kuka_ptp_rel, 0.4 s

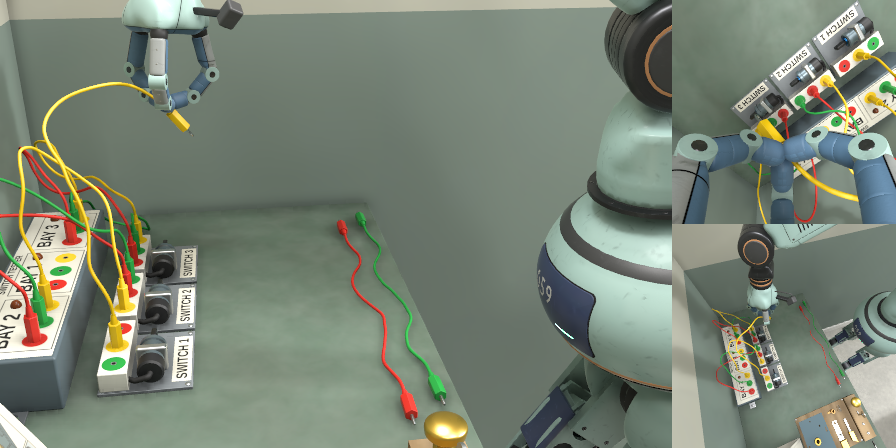R joints 16 23 89 9 59 -41, 516 -120 234, 7 8 -99, 93 36 9, 1, tips 0 -7 131, 8 3 133, -9 3 132. Torso joints 273. Base. Camera 455 749 483, -14 -90 -42, -99 15 0

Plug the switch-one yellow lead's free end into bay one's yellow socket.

PTP_REL {A1 0.35, A2 5.44, A3 -5.64, A4 14.10, A5 -9.24, A6 -15.07}
GRIP(0.0)
